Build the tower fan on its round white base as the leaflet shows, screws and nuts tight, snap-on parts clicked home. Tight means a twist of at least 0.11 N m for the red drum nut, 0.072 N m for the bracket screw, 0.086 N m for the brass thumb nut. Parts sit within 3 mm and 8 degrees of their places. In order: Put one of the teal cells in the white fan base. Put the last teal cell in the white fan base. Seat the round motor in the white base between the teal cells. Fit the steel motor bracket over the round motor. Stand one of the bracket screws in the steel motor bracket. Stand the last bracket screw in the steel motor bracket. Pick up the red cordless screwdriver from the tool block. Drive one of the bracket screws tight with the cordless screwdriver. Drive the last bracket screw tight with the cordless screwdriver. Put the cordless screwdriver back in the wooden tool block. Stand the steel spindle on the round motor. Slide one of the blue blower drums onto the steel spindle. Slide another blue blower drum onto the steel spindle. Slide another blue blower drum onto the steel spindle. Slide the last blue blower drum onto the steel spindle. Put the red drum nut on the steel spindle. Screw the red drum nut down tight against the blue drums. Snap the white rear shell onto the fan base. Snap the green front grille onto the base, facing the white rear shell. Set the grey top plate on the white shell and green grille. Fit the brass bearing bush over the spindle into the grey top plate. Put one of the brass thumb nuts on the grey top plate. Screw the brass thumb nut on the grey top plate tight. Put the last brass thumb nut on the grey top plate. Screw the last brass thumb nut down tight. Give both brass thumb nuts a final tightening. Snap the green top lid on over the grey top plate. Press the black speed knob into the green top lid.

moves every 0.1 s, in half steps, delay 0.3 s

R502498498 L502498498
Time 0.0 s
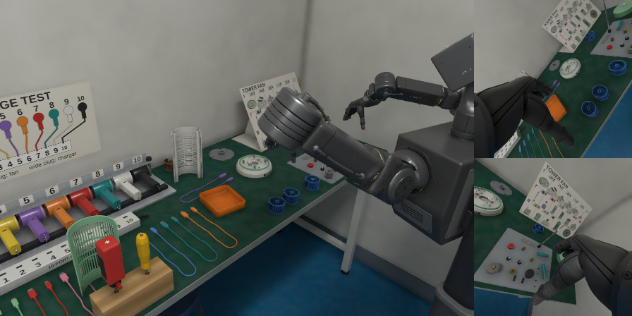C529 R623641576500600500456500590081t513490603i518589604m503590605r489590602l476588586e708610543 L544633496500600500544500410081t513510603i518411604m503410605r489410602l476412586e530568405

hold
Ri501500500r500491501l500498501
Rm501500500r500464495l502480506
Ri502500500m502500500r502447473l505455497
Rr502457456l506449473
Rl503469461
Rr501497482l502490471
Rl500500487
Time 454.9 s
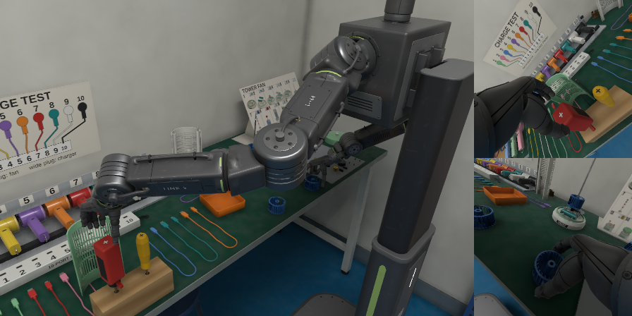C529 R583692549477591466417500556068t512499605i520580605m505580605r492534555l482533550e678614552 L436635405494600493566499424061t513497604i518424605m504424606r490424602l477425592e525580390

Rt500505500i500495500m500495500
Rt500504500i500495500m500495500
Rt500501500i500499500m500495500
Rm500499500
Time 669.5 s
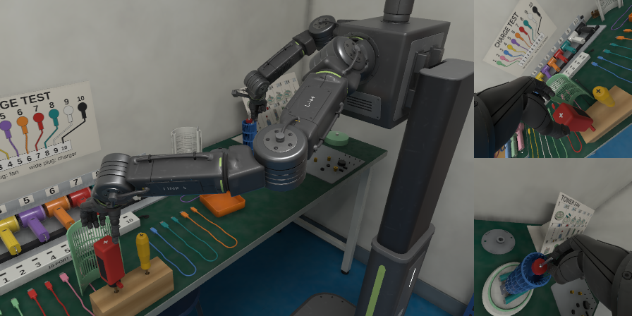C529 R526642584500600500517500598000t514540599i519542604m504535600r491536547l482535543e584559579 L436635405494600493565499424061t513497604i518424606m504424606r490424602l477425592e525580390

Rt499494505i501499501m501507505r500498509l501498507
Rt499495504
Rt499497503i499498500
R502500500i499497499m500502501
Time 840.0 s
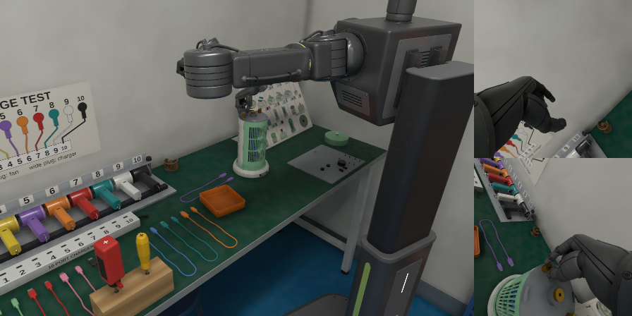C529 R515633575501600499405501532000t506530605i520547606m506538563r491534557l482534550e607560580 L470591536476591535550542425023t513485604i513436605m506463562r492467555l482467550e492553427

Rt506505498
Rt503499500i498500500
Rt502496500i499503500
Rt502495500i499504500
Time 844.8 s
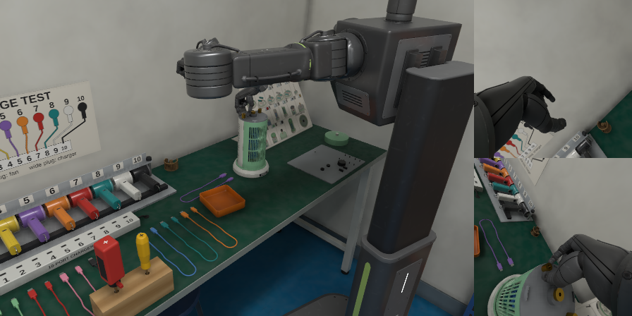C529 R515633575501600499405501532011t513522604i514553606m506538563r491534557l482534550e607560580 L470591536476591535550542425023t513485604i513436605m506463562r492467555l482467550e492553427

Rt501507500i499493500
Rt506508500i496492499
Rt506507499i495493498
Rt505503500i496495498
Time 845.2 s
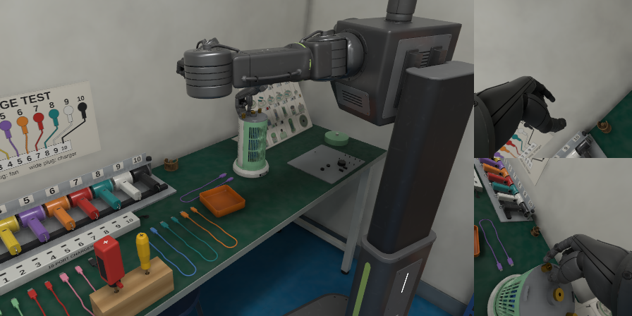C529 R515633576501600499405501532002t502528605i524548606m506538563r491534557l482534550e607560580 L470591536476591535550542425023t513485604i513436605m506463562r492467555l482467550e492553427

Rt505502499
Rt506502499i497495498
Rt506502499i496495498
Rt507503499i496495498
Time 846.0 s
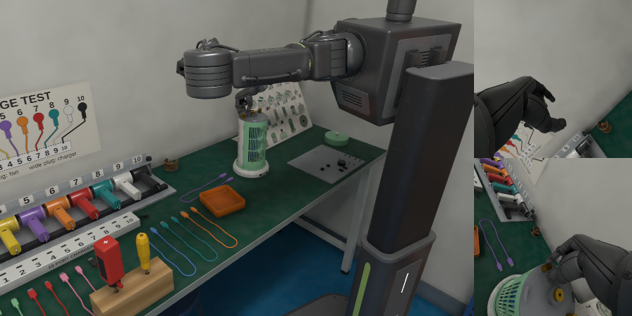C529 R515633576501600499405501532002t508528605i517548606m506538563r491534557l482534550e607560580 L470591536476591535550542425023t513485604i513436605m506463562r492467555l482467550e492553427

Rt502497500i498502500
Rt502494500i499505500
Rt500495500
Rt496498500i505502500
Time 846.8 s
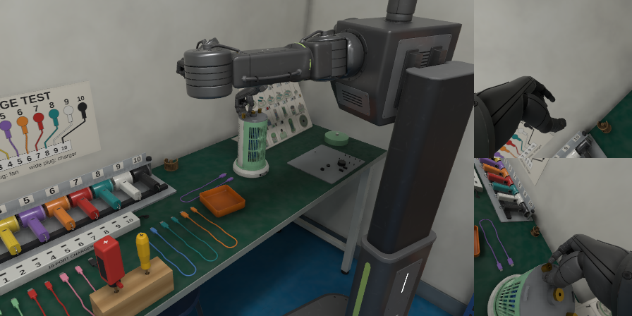C529 R515633576501600499405501532011t511522604i516553606m506538563r491534557l482534550e607560580 L470591536476591535550542425023t513485604i513436605m506463562r492467555l482467550e492553427

Rt504507500i497493499
Rt506507499i495492498
Rt506504500i496494499
Ri496495498
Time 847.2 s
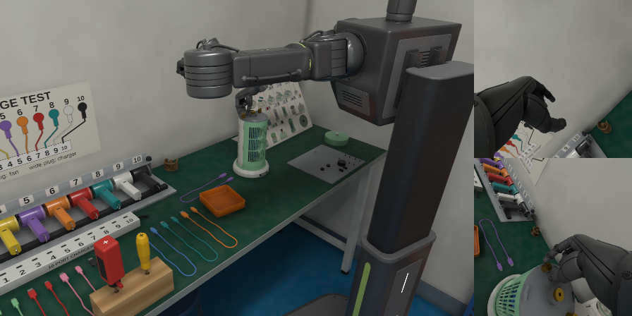C529 R515633576501600499405501532002t502528605i524547606m506538563r491534557l482534550e607560580 L470591536476591535550542425023t513485604i513436605m506463562r492467555l482467550e492553427

Rt505502500i496496498
Rt506502499
Rt507503499i496495498
Rt507503498i496495497
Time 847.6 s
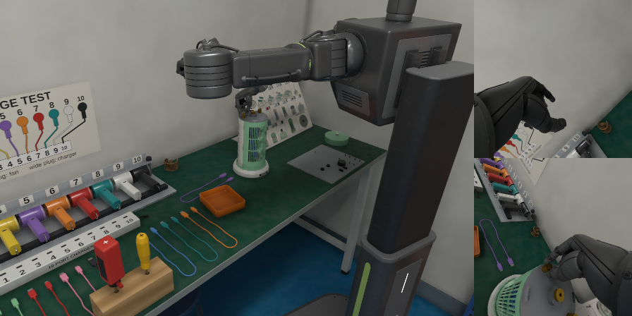C529 R515633575501600499405501532000t505530605i521546606m506538563r491534557l482534550e607560580 L470591536476591535550542425023t513485604i513436605m506463562r492467555l482467550e492553427

Rt507504498i496494497
Rt506505498i497494498
Rt505506498
Rt503498500i499501500
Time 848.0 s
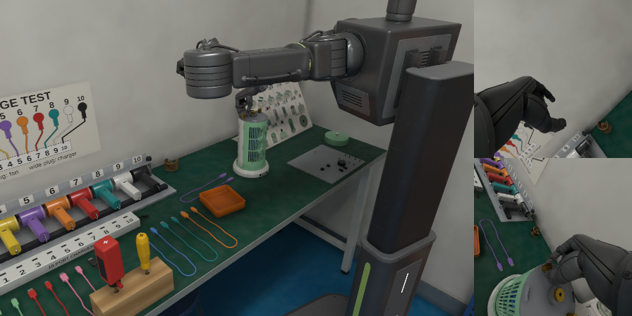C529 R515633575501600499405501532002t509528605i517548606m506538563r491534557l482534550e607560580 L470591536476591535550542425023t513485604i513436605m506463562r492467555l482467550e492553427

Rt502495500i499504500
Rt501495500
Rt497497500i503503500
Rt492500500i508500500
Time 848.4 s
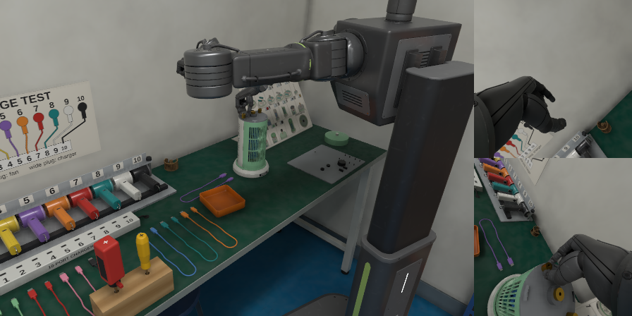C529 R515633576501600499405501532004t513527604i513549606m506538563r491534557l482534550e607560580 L470591536476591535550542425023t513485604i513436605m506463562r492467555l482467550e492553427

Rt488504500i510497500
Rt490505500i509495500
Rt496506500i504494499
Rt502507500i498493499
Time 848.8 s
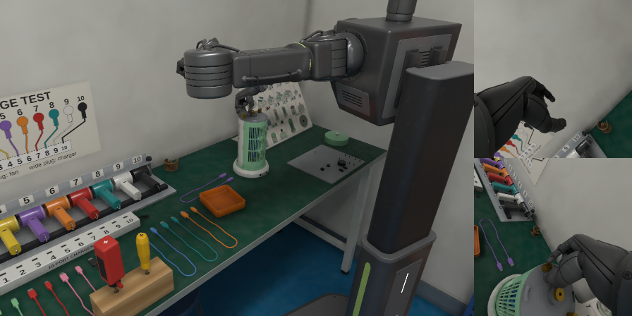C529 R515633576501600499405501532010t508523604i519553606m506538563r491534557l482534550e607560580 L470591536476591535550542425023t513485604i513436605m506463562r492467555l482467550e492553427

Rt506508499i495492498
Rt507505500
hold
Rt505502500i497495499
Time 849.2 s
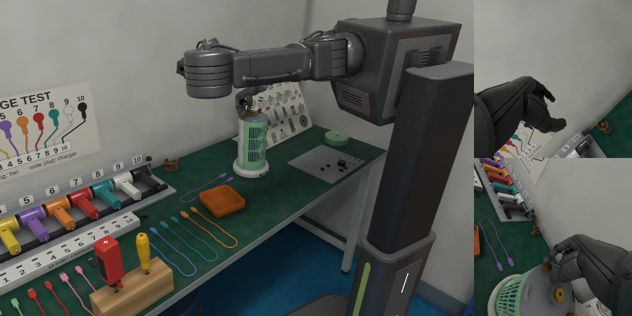C529 R515633575501600499405501532000t503530605i523546606m506538563r491534557l482534550e607560580 L470591536476591535550542425023t513485604i513436605m506463562r492467555l482467550e492553427

Rt505502499i496495498
Rt506502499i495495498
Rt507503499
Rt507504499i496495498
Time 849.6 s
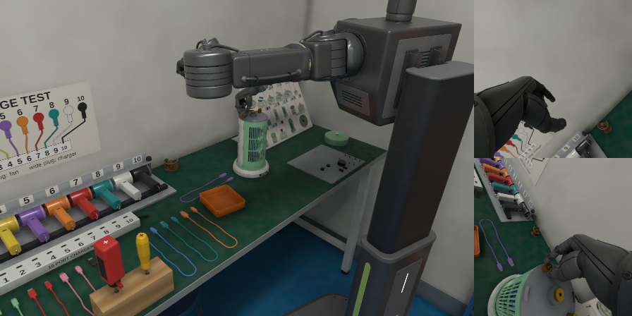C529 R515633575501600499405501532000t506531605i522546606m506538563r491534557l482534550e607560580 L470591536476591535550542425023t513485604i513436605m506463562r492467555l482467550e492553427

Rt507505498i496494497
hold
Rt503499500i498500500
Rt502496500i500503500
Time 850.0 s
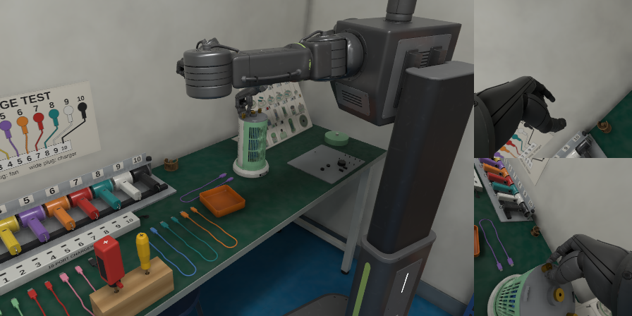C529 R515633576501600499405501532003t510528605i516549606m506538563r491534557l482534550e607560580 L470591536476591535550542425023t513485604i513436605m506463562r492467555l482467550e492553427

Rt502495500i500504500
Rt499496500i501503500
Rt494498500i505501500
Rt489502500i509498500
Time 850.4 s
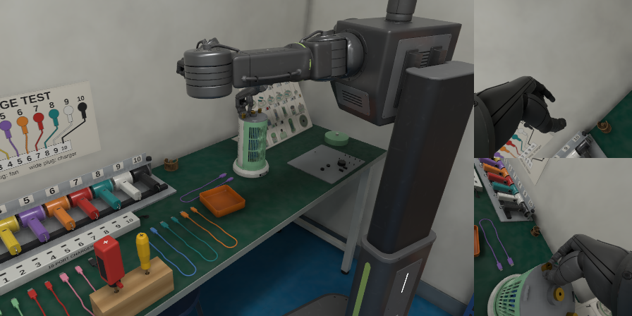C529 R515633576501600499405501532007t513525605i513551606m506538563r491534557l482534550e607560580 L470591536476591535550542425023t513485604i513436605m506463562r492467555l482467550e492553427

Rt489505500i510495500
Rt493507500i506494500
Rt500507500i501494499
Rt505508499i496493498
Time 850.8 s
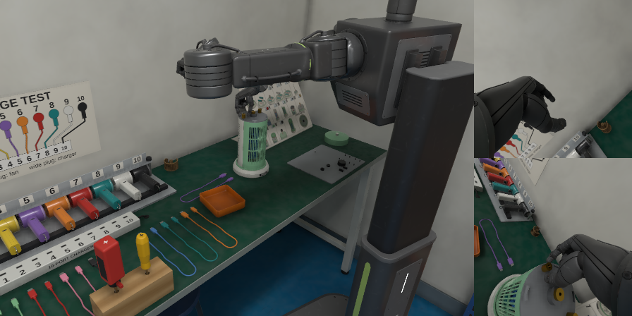C529 R515633576501600499405501532009t506523605i520552606m506538563r491534557l482534550e607560580 L470591536476591535550542425023t513485604i513436605m506463562r492467555l482467550e492553427

Rt507507499i495492498
Rt506503500i496494499
Rt505502500
Ri497495498
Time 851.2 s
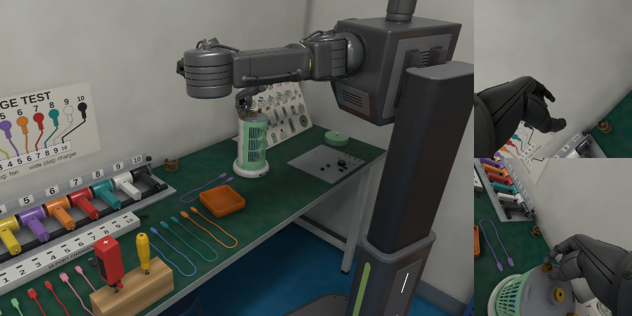C529 R515633575501600499405501532000t504531604i523546606m506538563r491534557l482534550e607560580 L470591536476591535550542425023t513485604i513436605m506463562r492467555l482467550e492553427

Rt506502499i496495497
Rt507503498i496495497
Rt507503498i495495497
Rt507504499i496494498
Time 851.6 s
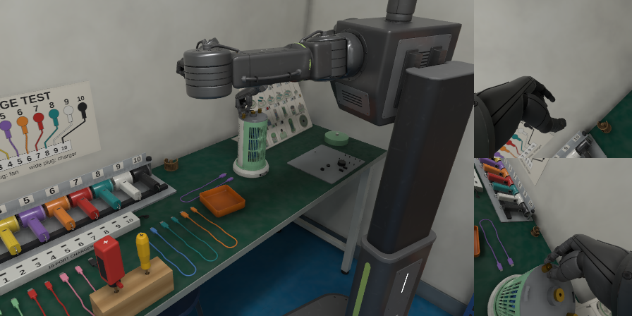C529 R515633575501600499405501532000t506530605i521547607m506538563r491534557l482534550e607560580 L470591536476591535550542425023t513485604i513436605m506463562r492467555l482467550e492553427

Rt507505499i497494498
hold
Rt502498500i499501500
Rt501495500i499504500
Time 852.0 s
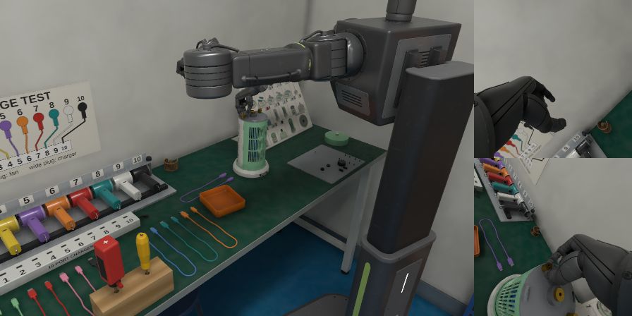C529 R515633576501600499405501532003t511527605i515549606m506538563r491534557l482534550e607560580 L470591536476591535550542425023t513485604i513436605m506463562r492467555l482467550e492553427

Ri500504500
Rt496497500i503503500
Rt491500500i508499500
Rt489504500i511496500
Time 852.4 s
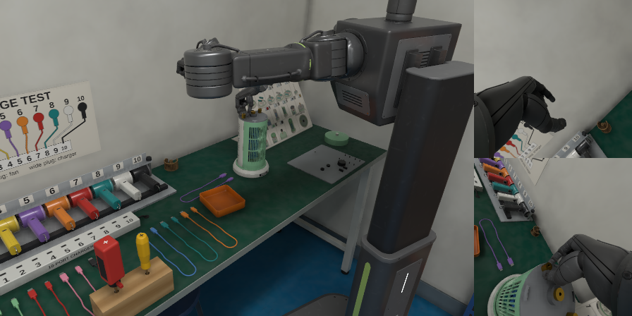C529 R515633576501600499405501532008t513524605i513551606m506538563r491534557l482534550e607560580 L470591536476591535550542425023t513485604i513436605m506463562r492467555l482467550e492553427

Rt492506500i508494500
Rt498507500i503494499
Rt503507499i498493498
Rt505508499i495492498
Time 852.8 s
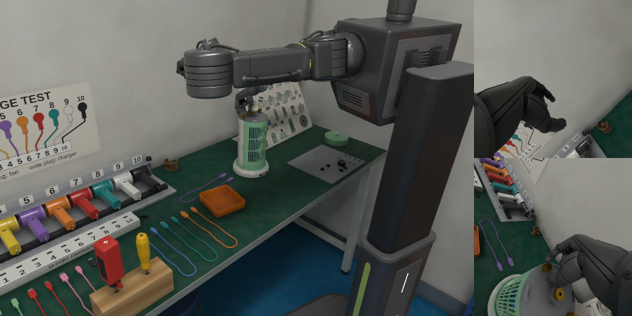C529 R515633576501600499405501532007t504524605i523550606m506538563r491534557l482534550e607560580 L470591536476591535550542425023t513485604i513436605m506463562r492467555l482467550e492553427

Rt506504500i496494499
Ri496495499
Rt505502499
Rt506502499i496495498
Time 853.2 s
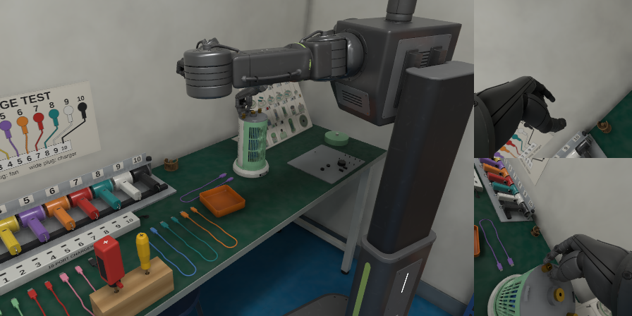C529 R515633575501600499405501532000t504531604i523546606m506538563r491534557l482534550e607560580 L470591536476591535550542425023t513485604i513436605m506463562r492467555l482467550e492553427

R504500500i496495498
Rt507503499i496495497
Rt507504498i496495497
Rt507505498i497494497
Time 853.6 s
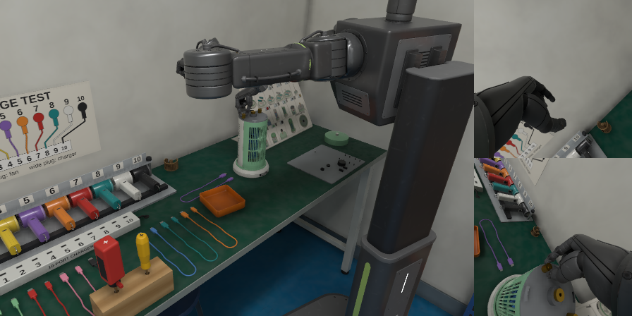C529 R515633575501600499405501532001t507529605i520547607m506538563r491534557l482534550e607560580 L470591536476591535550542425023t513485604i513436605m506463562r492467555l482467550e492553427

Ri498494498
Rt503499500i498500500
Rt502496500i499503500
Rt501495500i499504500
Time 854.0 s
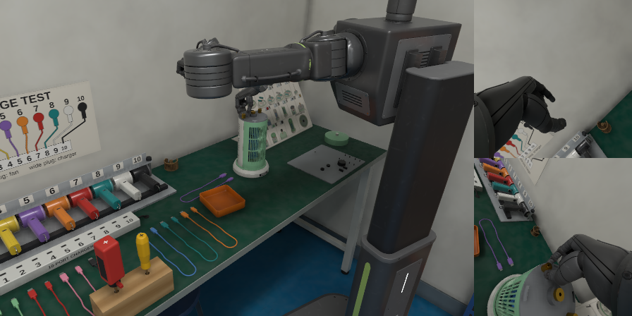C529 R515634576501600499405501532003t512527604i515549606m506538563r491534557l482534550e607560580 L470591536476591535550542425023t513485604i513436605m506463562r492467555l482467550e492553427

Rt499496500i502503500
Rt493499500i506501500
Rt489503500i510497500
Rt489506500i510495500
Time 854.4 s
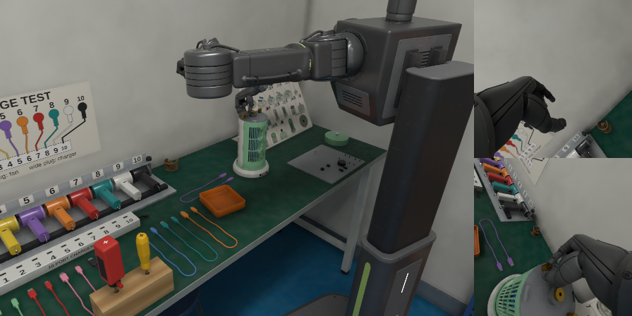C529 R515633576501600499405501532009t513523604i513552606m506538563r491534557l482534550e607560580 L470591536476591535550542425023t513485604i513436605m506463562r492467555l482467550e492553427

Rt495506500i505494500
Rt501507500i499494499
Rt505508499i495492498
Rt506507499i495493498
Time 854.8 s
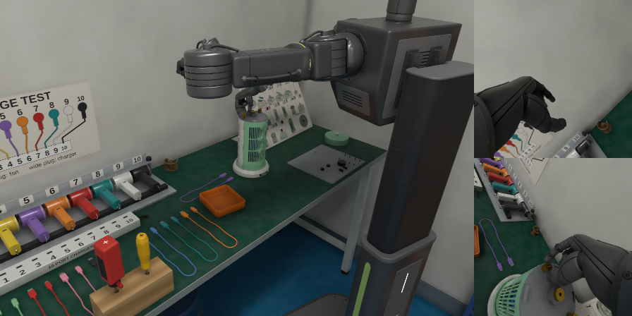C529 R515633576501600499405501532005t502526605i524549606m506538563r491534557l482534550e607560580 L470591536476591535550542425023t513485604i513436605m506463562r492467555l482467550e492553427

Rt505503500i496495499
Rt505502500
Rt506502500i497495498
Rt506502499i496495497
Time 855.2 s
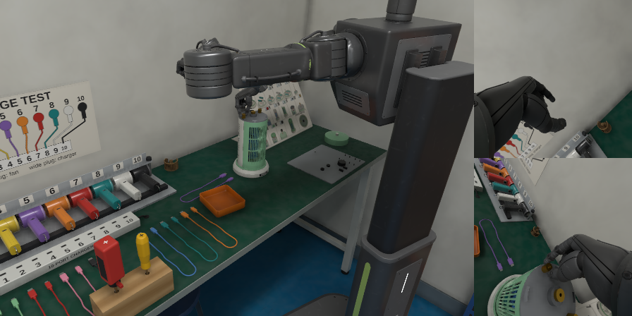C529 R515633575501600499405501532000t504531604i522546606m506538563r491534557l482534550e607560580 L470591536476591535550542425023t513485604i513436605m506463562r492467555l482467550e492553427

Rt507502499i496495497
Rt507503499i496495498
Rt508504499i497494498
hold
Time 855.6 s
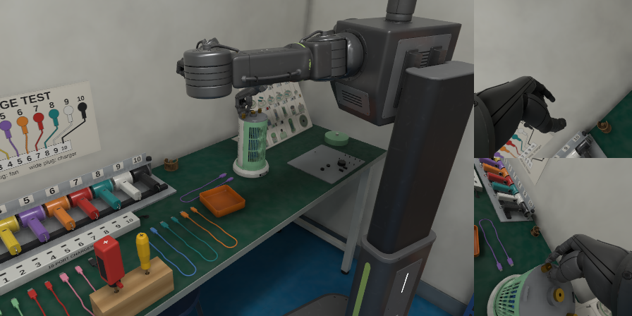C529 R515633576501600499405501532000t507530604i518548606m506538563r491534557l482534550e607560580 L470591536476591535550542425023t513485604i513436605m506463562r492467555l482467550e492553427

hold
Rt504496500i499502500
Rt503494500i499505500
Rt501494500i500505500
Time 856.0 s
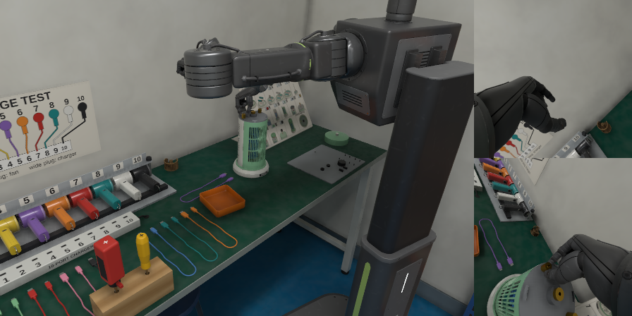C529 R515634576501600500405501532002t511528605i514549606m506538563r491534557l482534550e607560580 L470591536476591535550542425023t513485604i513436605m506463562r492467555l482467550e492553427

Rt495497500i504502500
Rt490501500i509499500
Rt489505500i511495500
Rt493507500i507494500
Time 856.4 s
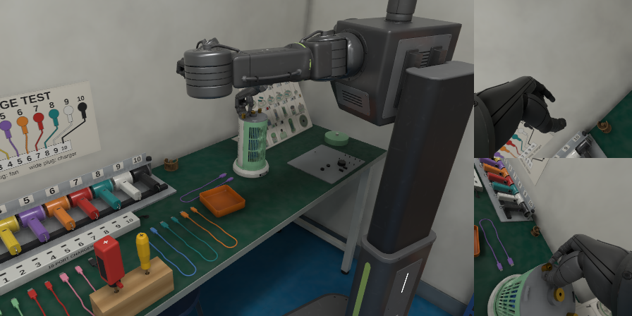C529 R515633575501600500405501532010t513522605i513553606m506538563r491534557l482534550e607560580 L470591536476591535550542425023t513485604i513436605m506463562r492467555l482467550e492553427

Rt498507499i501493499
Rt504507499i497493498
Rt506507499i495492498
Rt506503500i496494499
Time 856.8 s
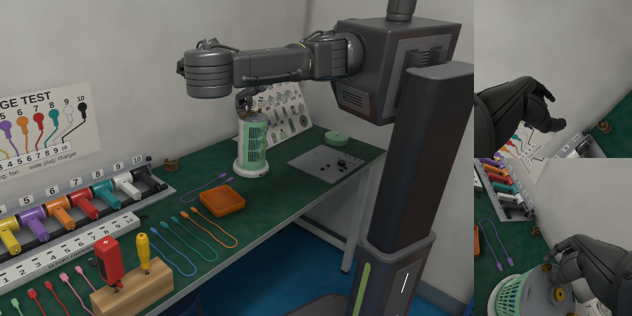C529 R515633576501600499405501532003t502527605i525548606m506538563r491534557l482534550e607560580 L470591536476591535550542425023t513485604i513436605m506463562r492467555l482467550e492553427

Rt505502500i496495499
hold
Rt506502499i496495497
Rt507502499i496495497
